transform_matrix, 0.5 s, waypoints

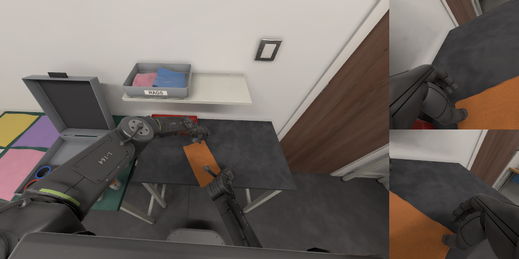R 409 -112 38, 33 19 -93, 56 -83 3, 25, tips 13 21 105, 17 58 105, 4 58 105, -11 59 102, -23 60 92. L 596 -22 35, -8 -11 -99, -61 79 -4, 37, tips 12 -15 104, 18 -64 105, 3 -64 105, -11 -64 102, -24 -66 92. Base. Camera 130 4 709, 63 4 -78, 6 -100 0
right matrix: 0.760 0.561 0.328 0.409 0.529 -0.827 0.188 -0.112 0.377 0.031 -0.926 0.038; gripper: 0.025; thumb: 0.013 0.021 0.105; index: 0.017 0.058 0.105; middle: 0.004 0.058 0.105; ring: -0.011 0.059 0.102; little: -0.023 0.060 0.092
left matrix: -0.786 -0.614 -0.077 0.596 -0.605 0.788 -0.114 -0.022 0.131 -0.043 -0.991 0.035; gripper: 0.037; thumb: 0.012 -0.015 0.104; index: 0.018 -0.064 0.105; middle: 0.003 -0.064 0.105; ring: -0.011 -0.064 0.102; little: -0.024 -0.066 0.092
base: 0.000 0.000 0.000

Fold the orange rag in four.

right matrix: 0.760 0.560 0.329 0.413 0.529 -0.828 0.187 -0.126 0.377 0.032 -0.926 0.074; gripper: 0.039; thumb: 0.013 0.012 0.105; index: 0.017 0.067 0.105; middle: 0.004 0.067 0.105; ring: -0.011 0.067 0.102; little: -0.023 0.069 0.092
left matrix: -0.789 -0.609 0.073 0.598 -0.613 0.775 -0.153 -0.036 0.036 -0.166 -0.985 0.073; gripper: 0.048; thumb: 0.012 -0.009 0.104; index: 0.018 -0.070 0.105; middle: 0.003 -0.069 0.105; ring: -0.011 -0.070 0.102; little: -0.023 -0.071 0.092
